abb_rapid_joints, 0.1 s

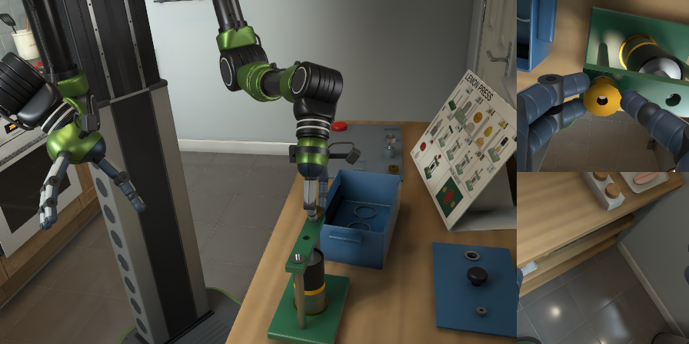R joints 34 -11 135 41 -105 53, 455 -356 333, 67 -24 -71, 1 -95 32, 126, tips 0 -75 146, 12 74 147, -12 74 147. L joints -19 18 85 26 -73 139, 585 2 203, 0 0 -100, 52 -85 0, 24, tips 0 22 144, 12 -19 145, -12 -20 145. Torso joints 828. Base. Camera 1102 -579 707, -67 58 -47, 69 72 -9
T_ROB_R: MoveAbsJ [33.6,-11.2,135.2,41.3,-105.3,52.7], vmax, fine, tool0;
T_ROB_R: g_MoveTo 126.1;
T_ROB_R: Set_thumb [0.0,-74.9,145.6];
T_ROB_R: Set_index [11.5,73.7,146.7];
T_ROB_R: Set_middle [-11.5,73.7,146.7];
T_ROB_L: MoveAbsJ [-18.7,18.0,85.4,25.5,-72.6,139.4], vmax, fine, tool0;
T_ROB_L: g_MoveTo 23.6;
T_ROB_L: Set_thumb [0.0,21.6,144.0];
T_ROB_L: Set_index [11.5,-18.6,145.2];
T_ROB_L: Set_middle [-11.5,-19.6,145.4];
Set_torso [827.5];
Set_base [0.0,0.0,0.0];

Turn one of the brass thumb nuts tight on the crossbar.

T_ROB_R: MoveAbsJ [33.5,-11.2,135.2,41.3,-105.3,52.7], vmax, fine, tool0;
T_ROB_R: Set_index [11.5,73.6,146.8];
T_ROB_R: Set_middle [-11.5,73.6,146.8];
T_ROB_L: MoveAbsJ [-20.0,16.8,87.2,18.6,-68.1,151.2], vmax, fine, tool0;
T_ROB_L: g_MoveTo 17.2;
T_ROB_L: Set_thumb [0.0,14.6,142.0];
T_ROB_L: Set_index [11.5,-14.6,144.2];
T_ROB_L: Set_middle [-11.5,-14.6,144.4];
Set_base [-0.1,0.0,0.0];
